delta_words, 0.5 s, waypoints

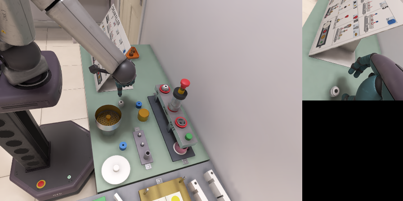R -27 562 525, 0 100 0, 5 0 100, 44, tips 15 18 124, 24 76 125, 6 76 125, -10 40 66, -21 39 59. Base. Camera 1476, 15 75 64, 98 -19 0

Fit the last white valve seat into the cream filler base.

R down 52 open 1t500500500i500500500m500500500r500499499l500500500 B500499500
